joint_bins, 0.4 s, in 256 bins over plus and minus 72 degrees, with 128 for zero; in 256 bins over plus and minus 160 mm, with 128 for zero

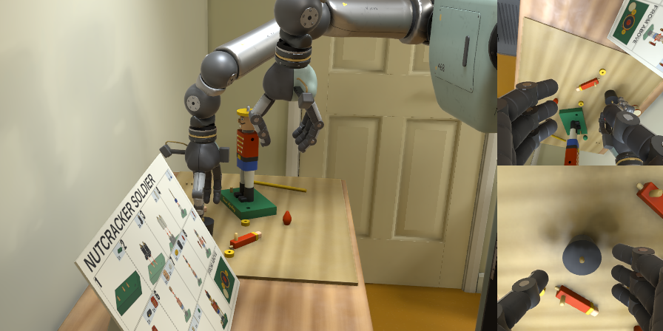R joints 96 -7 -128 46 -64 31 -110, 661 -20 93, 0 0 -100, -20 -98 0, 63, tips 0 -42 145, 23 40 147, 0 39 147, -23 40 147. L joints 130 44 -120 110 -64 30 -17, 516 180 302, 3 -24 -97, 100 9 1, 45, tips 0 33 145, 23 -30 146, 0 -30 146, -23 -30 146. Torso joints 775. Base. Camera 668 1180 590, -8 -94 -32, -100 8 2

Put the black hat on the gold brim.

126 127 127 126 129 128 128 126 128 128 128 128 128 128 128 128 128 128 128 128 128 128 128 128 128 128 128 91 128 128 128 128 128 128 128 128 128 128 128 128 128 128 128 128
